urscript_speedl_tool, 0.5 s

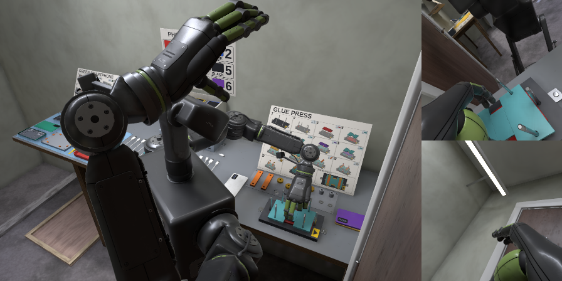R 29 150 440, 72 39 57, 33 -92 22, 96, tips 15 -12 123, 21 106 124, 4 106 125, -13 107 122, -28 104 102. L 265 860 805, 1 100 -2, 48 1 88, 65, tips 15 -5 125, 24 -86 126, 6 -85 126, -10 -42 58, -22 -41 53. Base. Camera 920, -2 55 83, 100 4 0

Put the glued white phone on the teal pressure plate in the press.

speedl(in_tool([-0.002, 0.000, 0.000, 0.00, 0.00, 0.00]), a=5) # right
rq_move(0) # right
set_thumb([0.000, 0.000, 0.000]) # right
set_index([0.000, 0.000, 0.000]) # right
set_middle([0.000, 0.000, 0.000]) # right
set_ring([0.000, 0.000, 0.000]) # right
set_little([0.000, 0.000, 0.000]) # right
speedl(in_tool([0.035, 0.005, -0.172, -0.03, 0.03, -0.23]), a=5) # left
rq_move(25) # left
set_thumb([0.000, 0.000, 0.000]) # left
set_index([0.000, -0.005, 0.000]) # left
set_middle([0.000, -0.005, 0.000]) # left
set_ring([0.000, 0.001, 0.007]) # left
set_little([0.000, 0.000, 0.003]) # left
set_base([0.000, 0.000, 0.000])
